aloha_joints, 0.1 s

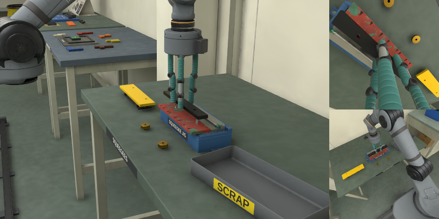R joints 16 -24 41 82 -18 66 80, 637 20 105, 0 0 -100, -100 0 0, 43. Torso joints 779. Base. Camera 181 -938 467, 36 86 -35, 92 -39 0
[0.277, -0.424, 0.717, 1.437, -0.315, 1.156, 1.403, 0.33, 0.779, 0.000, 0.000, 0.000]

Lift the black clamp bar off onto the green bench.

[0.314, -0.488, 0.600, 1.644, -0.281, 1.050, 1.464, 0.27, 0.779, 0.000, 0.000, 0.000]
